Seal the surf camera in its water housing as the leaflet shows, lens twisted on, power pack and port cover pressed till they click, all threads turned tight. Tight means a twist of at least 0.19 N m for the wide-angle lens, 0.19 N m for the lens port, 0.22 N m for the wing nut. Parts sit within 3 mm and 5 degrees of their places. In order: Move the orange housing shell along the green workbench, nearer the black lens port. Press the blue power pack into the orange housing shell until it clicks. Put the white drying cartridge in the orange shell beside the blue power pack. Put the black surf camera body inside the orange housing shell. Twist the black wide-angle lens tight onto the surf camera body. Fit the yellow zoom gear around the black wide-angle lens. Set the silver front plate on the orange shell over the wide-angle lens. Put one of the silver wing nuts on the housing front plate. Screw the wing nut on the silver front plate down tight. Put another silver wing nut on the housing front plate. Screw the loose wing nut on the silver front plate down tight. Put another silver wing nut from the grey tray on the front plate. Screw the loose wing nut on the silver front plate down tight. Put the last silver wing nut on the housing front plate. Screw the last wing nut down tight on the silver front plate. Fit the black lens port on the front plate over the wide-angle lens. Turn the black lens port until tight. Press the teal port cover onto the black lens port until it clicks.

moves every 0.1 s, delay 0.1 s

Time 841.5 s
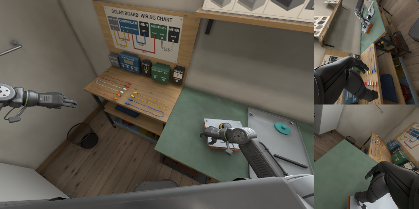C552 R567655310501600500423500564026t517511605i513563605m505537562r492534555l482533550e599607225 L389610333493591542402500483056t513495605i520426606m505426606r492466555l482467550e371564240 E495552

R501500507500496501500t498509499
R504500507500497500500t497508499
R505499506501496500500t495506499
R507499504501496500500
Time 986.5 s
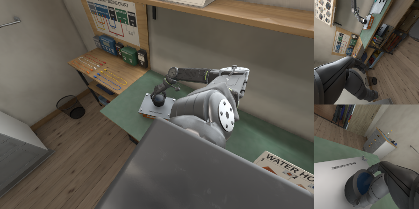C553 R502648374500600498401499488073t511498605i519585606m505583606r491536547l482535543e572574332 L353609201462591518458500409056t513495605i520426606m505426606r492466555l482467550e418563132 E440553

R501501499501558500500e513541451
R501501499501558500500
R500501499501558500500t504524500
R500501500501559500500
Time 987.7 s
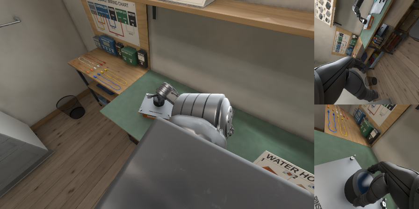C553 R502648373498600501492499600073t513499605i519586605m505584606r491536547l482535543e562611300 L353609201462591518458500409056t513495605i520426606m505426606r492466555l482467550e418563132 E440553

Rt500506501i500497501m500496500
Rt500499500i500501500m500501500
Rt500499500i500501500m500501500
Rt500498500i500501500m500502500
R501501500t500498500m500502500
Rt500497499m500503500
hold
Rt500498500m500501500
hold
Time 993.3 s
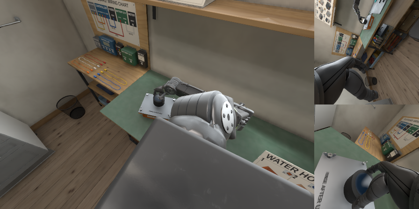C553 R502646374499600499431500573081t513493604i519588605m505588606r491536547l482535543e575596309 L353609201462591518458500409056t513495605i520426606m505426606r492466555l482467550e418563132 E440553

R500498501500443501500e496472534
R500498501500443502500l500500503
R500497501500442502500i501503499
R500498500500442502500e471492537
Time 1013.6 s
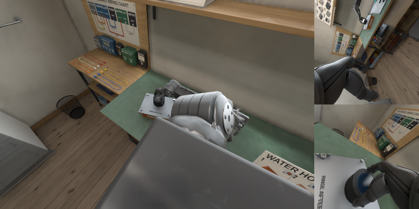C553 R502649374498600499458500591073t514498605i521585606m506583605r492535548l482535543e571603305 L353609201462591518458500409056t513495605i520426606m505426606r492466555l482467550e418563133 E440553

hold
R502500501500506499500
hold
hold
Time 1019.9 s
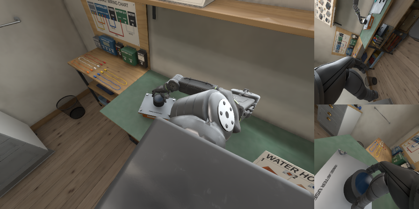C553 R503647374500600498413501549081t513490603i520589604m506589605r491534552l482533547e578585317 L353609201462591518458500409056t513495605i520426606m505426606r492466555l482467550e418563132 E440553

R500498501500445502500l501500501
R500498500500445502500i500501500r500500502
R500501500500445502500l500500501e470493535
R500504500500449501500r500500502l500500502
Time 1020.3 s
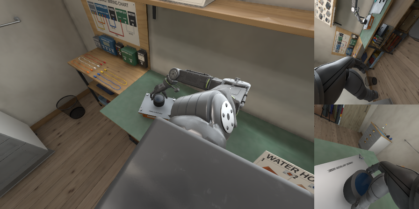C553 R502647374500600498402500483081t513490603i520589604m506589605r491534554l482533548e573582327 L353609201462591518458500409056t513495605i520426606m505426606r492466555l482467550e418563132 E440553

R501505500500465501500
R501503500500483500500t500503501i500497501m500497500
R502502499t500505501m500495500
Ri500499500m500495500
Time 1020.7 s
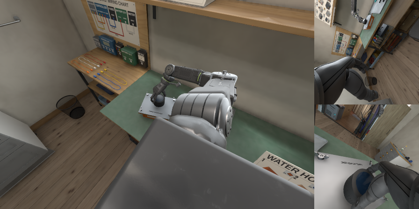C553 R502648374500600498416499446081t513491604i520588605m506588605r491534555l482533550e564580336 L353609201462591518458500409056t513495605i520426606m505426606r492466555l482467550e419563132 E440553

Rt500505501m500495500
Rt499506500m500495500
Rt500501500m500495500
Rt500504501i500497501m500498500
Rt500514502i500492502m500494500r500500498l500500499
R501500500500500500500t500525502i500488503m500489500l501500498
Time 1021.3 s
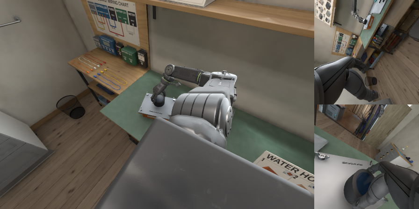C553 R503648374500600498416499446078t513495604i519588605m506583605r491534555l482533550e564580336 L353609201462591518458500409056t513495605i520426606m505426606r492466555l482467550e419563132 E440553

Rt500527501i500487503m500487500r500500497
R501501500500503500500l501500498
R501501500500520500500r500500498l501500498
R501502500500539499500r500500498
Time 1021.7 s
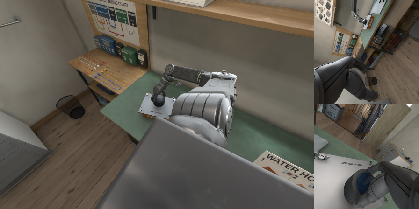C553 R502648374500600498416498446075t513497605i520586605m506582605r491534553l483533548e564580336 L353609201462591518458500409056t513495605i520426606m505426606r492466555l482467550e418563132 E440553

R502502500500552499500t501526501r500500498l500500498e531497473
R502502500500556500500
R502502500501557500500t502526501i498488503r500500498l500500498e526500471
R502502500500557500500e520510469
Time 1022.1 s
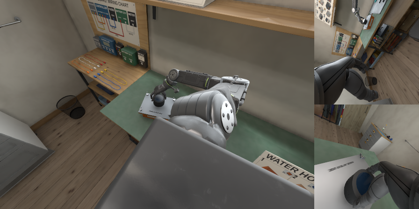C553 R502648374499600498400499499075t512497605i521586605m506582605r492534550l482533546e573580328 L353609201462591518458501409056t513495605i520426606m505426606r492466555l482467550e418563133 E440553

R502501500500557500500
R502501500501554500500m499487500r500501498l500501499e499543459
R501501501501538500500
R501501501
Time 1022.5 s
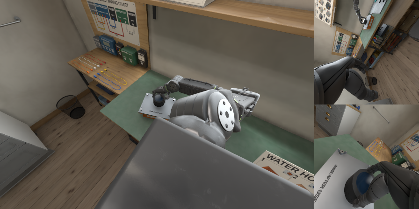C553 R502648374498600498423500564074t513498605i520586605m506583605r492534549l482533544e578587316 L353609201462591518458500409056t513495605i520426606m505426606r492466555l482467550e418563132 E440553

R501501501500506500500
hold
hold
R502501501500504500500
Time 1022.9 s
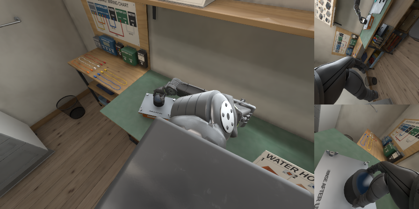C553 R502648374498600499434499575074t514497605i520586606m505582605r492535548l482534544e577593312 L353609201462591518458500409056t513495605i520426606m505426606r492466555l482467550e418563133 E440553

R502501501500508500500
R502501501500511499500
R501501501499512499500
R502501501499512500500
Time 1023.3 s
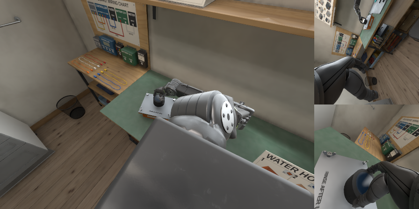C553 R502648374498600500440499580074t513497605i520585606m506582605r492535548l482534544e576595310 L353609201462591518458500409056t513495605i520426606m505426606r492466555l482467550e418563133 E440553

R502501501499512500500
R502501501500512500500
R502501501500512499500i497489502r500501499l500501499
R502501501500512499500
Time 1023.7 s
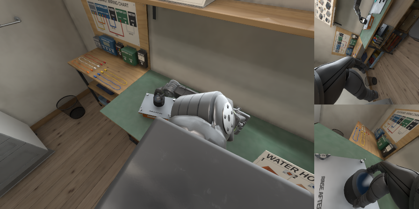C553 R502648374497600500452499588074t512497605i521585606m506582605r492535548l482534544e573600307 L353609201462591518458500409056t513495605i520426606m505426606r492466555l482467550e418563133 E440553

R502501501499512500500t504525501i497490502
R502501501499512500500
R502501501499512500500
R502501501500510500500
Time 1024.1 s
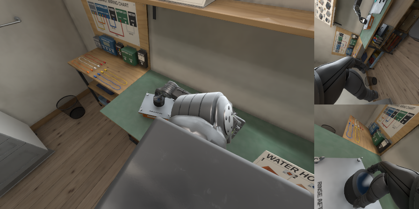C553 R502648374498600500464499593073t512498605i520585606m506582605r492535547l482535543e570604304 L353609201462591518458500409056t513495605i520426606m505426606r492466555l482467550e418563133 E440553

R502501501500508500500
R502501501500506500500
R502501501499505500500t506525501r500501500
R502501501499505500500
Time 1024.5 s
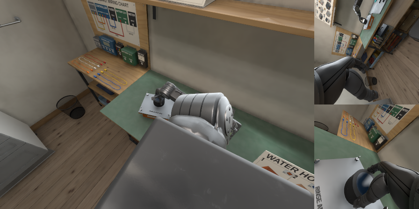C553 R502648374498600501473499596073t512498605i520585606m506582605r492535547l482535543e568607303 L353609201462591518458500409056t513495605i520426606m505426606r492466555l482467550e418563133 E440553

R503501501499505500500
R503501501500505500500
R501500500500500500500
Rt508525501m498486500
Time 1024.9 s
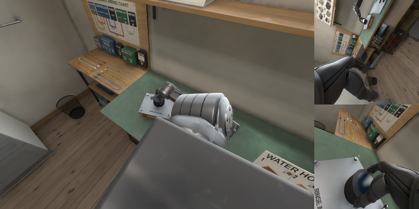C553 R502648374498600501477499597073t511498605i520585606m507583605r492536547l482535543e567608302 L353609201462591518458500409056t513495605i520426606m505426606r492466555l482467550e418563133 E440553

hold
hold
hold
Rt507522501i497491502m499487500
Rt503510501i499496501m500494500
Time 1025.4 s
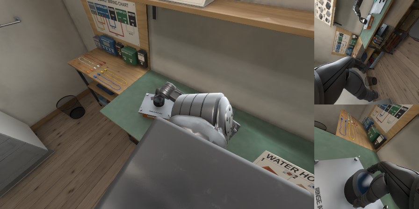C553 R502648374498600501475499597073t512498605i520585606m506583606r492536547l482535543e567607302 L353609201462591518458500409056t513495605i520426606m505426606r492466555l482467550e418563132 E440553

Rt500499500i501500500m500501500
Rt500499500i500501500
Rt500499500m500502500
Rt501499500i499501500m500502500
Rt501498500m500504500
Rt501498500
hold
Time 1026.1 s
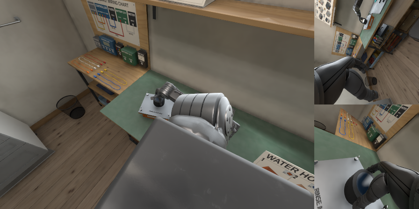C553 R502648374498600501476499597081t512493604i520588605m506587606r492536547l482535543e567607302 L353609201462591518458500409056t513495605i520426606m505426606r492466555l482467550e418563132 E440553

hold
hold
hold
hold
Ri499499500
hold
hold
Ri499500500
hold
Ri500501500
Ri501500500
hold
hold
hold
hold
hold
hold
R501499500
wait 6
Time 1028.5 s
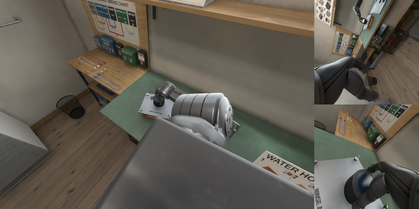C553 R502648374498600500476499597081t512492604i520587605m506588606r492536547l482535543e567607302 L353609201462591518458500409056t513495605i520426606m505426606r492466555l482467550e418563132 E440553

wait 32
R503485500
R508472499501500500500t500504501i500495501m499498500r500497509l501498507
R526466496505502499500t500509501i500490501m499492500
R545471493509504497500t500512500i500487500m499489499r500498507
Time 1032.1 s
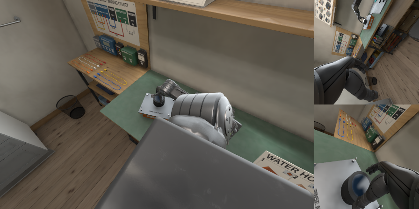C553 R504642374498600501476498597079t512494605i520585605m506587606r492534551l482533546e568606303 L353609201462591518458500409056t513495605i520426606m505426606r492466555l482467550e418563132 E440553

R562482491512506495500t500510500i500489500m500489500
R570492490513507495500t500508499i500490500m500488500l500500501
R574498489514508494500t500503499i500495500m500493500e523482439
R574500489515508494500t500505500i500496500m500495500e513485436
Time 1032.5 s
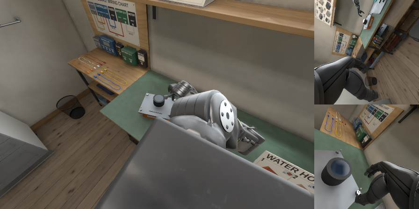C553 R525636371503599516483485597053t512506605i520571606m505573605r492533555l482533550e577601289 L353609201462591518458500409056t513495605i520426606m505426606r492466555l482467550e418563132 E440553

R574501489515507494500t500502500i500500499m500499500e501492435
R574502490513507494500t501508500i500497500m500496500r500501499l500500499
R575502490506508492500t500501500i500499500m500498500r500501500l500501500
R574501492497509490500t500506499i500496500m500496499
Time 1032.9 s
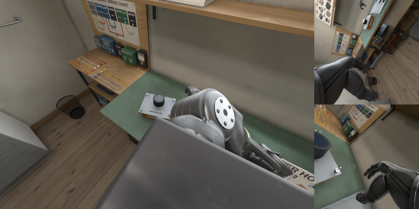C553 R552636368512594531490470595044t513512604i520568605m505569605r492534555l482533550e581597267 L353609201462591518458500409056t513495605i520426606m505426606r492466555l482467550e418563133 E440553

R574501493490510489500t500499500i500501500m500499500r500500501l500500501e516475496
R573501495487510489500i500501500e508488500
R573501494486510489500e498503501
R571501494486510489500e492514504
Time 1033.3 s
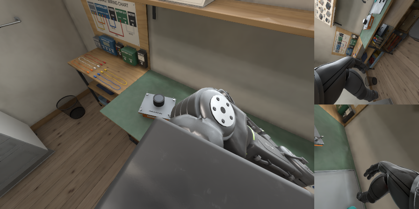C553 R579636365527594518498482598043t513512604i520568605m505567605r492534556l482533550e585589262 L353609201462591518458500409056t513495605i520426606m505426606r492466555l482467550e418563132 E440553

R566508493486511489500t500499500e493515511
R559517494486510490500e498509516
R544529496490507493500
R529537498
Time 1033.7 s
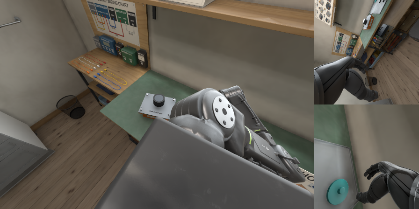C553 R603640363540592498508498600044t513511604i520568605m505567605r492534556l482533551e584592265 L353609201462591518458501409056t513495605i520426606m505426606r492466555l482467550e418563133 E440553

R515543499
R506545499
R501539499500500499500
R499531500
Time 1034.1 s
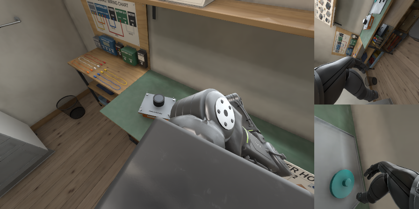C553 R609655362541591495510501599044t513511604i520568605m505567605r492534556l482533551e581596269 L353609201462591518458500409056t513495605i520426606m505426606r492466555l482467550e418563132 E440553

R499518500
hold
R500502500
hold
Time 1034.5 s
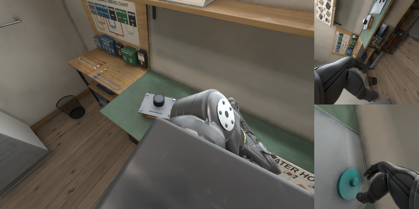C553 R608661362542591495510500599044t513511604i520568605m505567605r492534556l482533551e578600270 L353609201462591518458500409056t513495605i520426606m505426606r492466555l482467550e418563132 E440553

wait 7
R500500500
hold
hold
R499510502
R499519504500499500500t500503500i500497500m500497500
R499523504t500504500i500498500m500498500l500500499
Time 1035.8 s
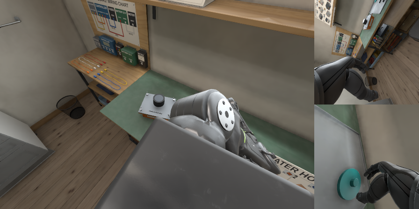C553 R608662362542591495510500599044t513511604i520568605m505567605r492534556l482533551e578601270 L353609201462591518458500409056t513495605i520426606m505426606r492466555l482467550e418563132 E440553

R499521502t500511499i500495500m500495499r500500498l500500498
R499514501t500502500i500499500m500499500r499500500l500500499
R500506500t500499500i500499500
Rr500500501l500500501
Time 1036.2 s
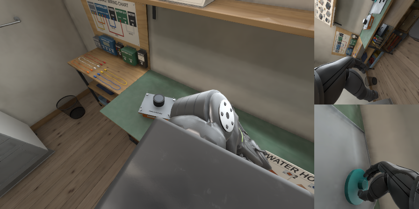C553 R608669363542591496509501600033t513518604i520564605m505564605r492534555l482533549e576603273 L353609201462591518458500409056t513495605i520426606m505426606r492466555l482467550e418563132 E440553

Rt500501500i500498500m500498500
Rt500504500i500495500m500495500
hold
Rt500504500i500495500m500495500
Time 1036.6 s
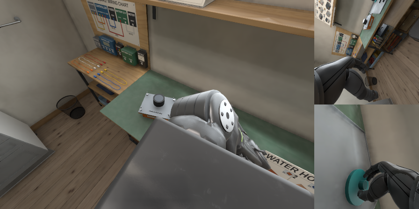C553 R608669363542591496509500600031t513517604i520562605m505561605r492534556l482533550e575604273 L353609201462591518458500409056t513495605i520426606m505426606r492466555l482467550e418563132 E440553

Rt500504500i500495500m500495500
Ri500495500m500495500
Rt500504500i500495500m500495500
Rt500499500i500495500m500495500
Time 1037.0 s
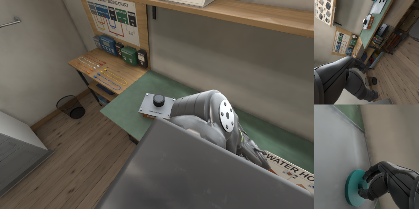C553 R608669363542591496509500600023t513521604i520557605m505555605r492534556l482533550e575604273 L353609201462591518458500409056t513495605i520426606m505426606r492466555l482467550e418563132 E440553

Ri500495500m500495500
Ri500494500m500500499
Ri500494500m500501500
Ri500494500
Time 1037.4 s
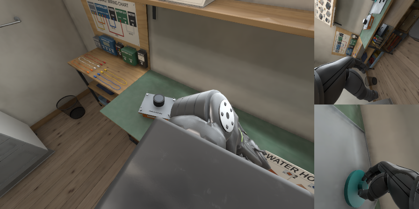C553 R608669363542591496509500600021t513519605i520551606m505553605r492534556l482533550e575604273 L353609201462591518458500409056t513495605i520426606m505426606r492466555l482467550e418563132 E440553

Ri500493499
Rt500510498i500496498m500497498r500500499
Rt501518496i499494497m500493497r500500497l501500498
Rt502525493i498492496m500490496
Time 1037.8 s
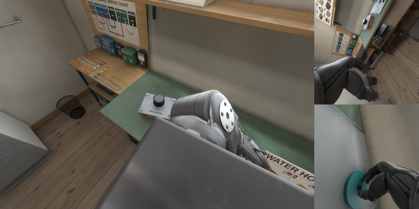C553 R608669363542591496509500600019t512519604i520548606m505552605r492534555l482533550e575604273 L353609201462591518458500409056t513495605i520426606m505426606r492466555l482467550e418563132 E440553

Rt503522493i498490496
Rt503520494r500500498l501500498
Rt502515496i499492497m499494498r500500498
Rt502517495i498491497m499493497r500500498l500500498
Rt503519494i498490496m499492497r500500498l500500498
Rt503522493i498489496m500491496r500500498
Rt502515496i498492497m500494498r500500498l500500498
R501499500t502516495r500500498
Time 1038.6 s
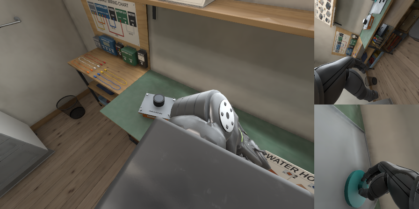C553 R608669363542591496509500600016t513521604i521548605m505551604r492534550l482533545e575604273 L353609201462591518458500409056t513495605i520426606m505426606r492466555l482467550e418563132 E440553

R501496500t503519495i497491497m499493497l500501498
R501485500t502515496i498492497m499494497r500501499
R500473500
R501457500r499501499l500501499
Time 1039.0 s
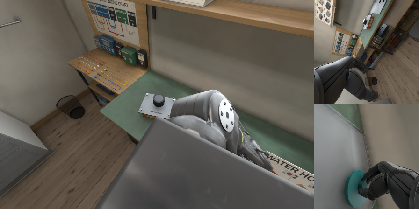C553 R608666363542591496509500600016t513522604i520549606m505552605r492534548l482534543e576603272 L353609201462591518458500409056t513495605i520426606m505426606r492466555l482467550e418563132 E440553

R500444500t502516496i499490497m500493498r499501499
R496435501t502518495i499490496m500492497
R487434502500499500500t502520494i498489496r500501499l500501500e510485492
R469445504500492501500t502521493i497488495m500491496e501496494
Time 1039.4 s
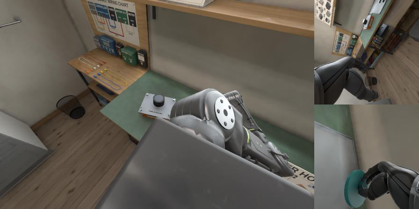C553 R607646363542591496509500600016t513522605i521549606m505551605r491535547l482535543e582595269 L353609201462591518458500409056t513495605i520426606m505426606r492466555l482467550e418563132 E440553

R451460505500485502500e494507496
R438477507499480502500r500501500e494508499
R431490507499479502500
R428497507499479502500
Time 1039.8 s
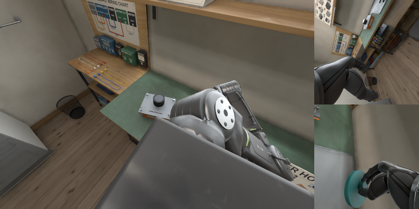C553 R589632365541591503491500600015t514522604i520549606m505551605r492536547l482535543e581596267 L353609201462591518458500409056t513495605i520426606m505426606r492466555l482467550e418563132 E440553

R427500508500479503500
R428500508499479503500
R427500508499479503500
R427500507500479502500
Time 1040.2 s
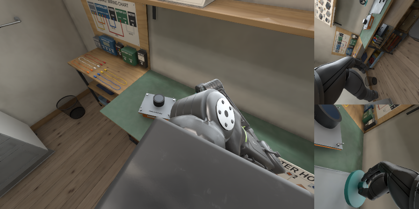C553 R563632368537592513466501594015t514522604i520549606m505551605r492536547l482535543e580598270 L353609201462591518458500409056t513495605i520426606m505426606r492466555l482467550e418563132 E440553

R427500507501479501500
R427499508501479500500
R427499508501479499500e494505541
R427500508501479499500e493503545
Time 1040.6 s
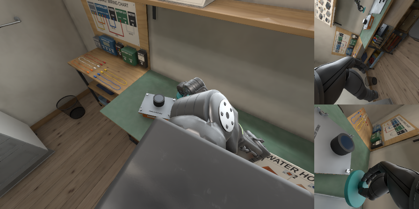C553 R536632371532592522443500582015t514522604i520549606m505551605r492536547l482535543e578602280 L353609201462591518458500409056t513495605i520426606m505426606r492466555l482467550e418563132 E440553

R428500507502479499500e489503547
R433502507502479499500t501520493i498489496m500490495e485504544
R440504506501480499500
R456510504501486500500
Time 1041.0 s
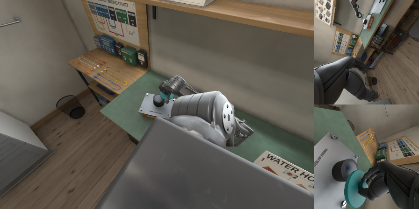C553 R511632373528591532424501565016t513522604i520549606m505551605r492536547l482535543e574603296 L353609201462591518458500409056t513495605i520426606m505426606r492466555l482467550e418563132 E440553

R473514502
R488512501
hold
Rt500518495i498491497m499492497
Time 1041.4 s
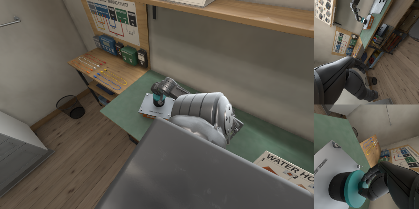C553 R501636374525590534419500558016t513522604i520549606m506551605r492536547l482535543e569605303 L353609201462591518458500409056t513495605i520426606m505426606r492466555l482467550e418563132 E440553

Rt500515496i499492497m499494497
hold
Rm500493497
hold
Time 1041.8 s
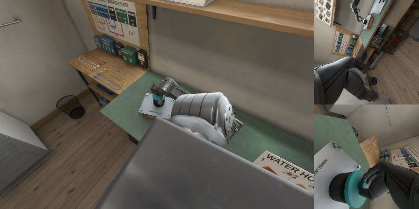C553 R501636374525591535419500558016t512521604i520548606m505552605r492536547l482535543e569605303 L353609201462591518458500409056t513495605i520426606m505426606r492466555l482467550e418563132 E440553

hold
hold
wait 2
R502499499
hold
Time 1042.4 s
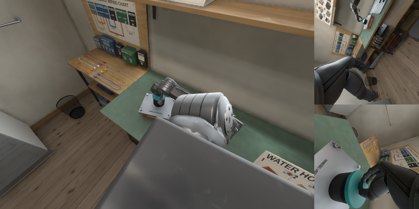C553 R501636374525591535419500558016t512521604i521548606m506552605r492536547l482535543e569605303 L353609201462591518458500409056t513495605i520426606m505426606r492466555l482467550e418563132 E440553

Rt503515496
hold
hold
R502501499
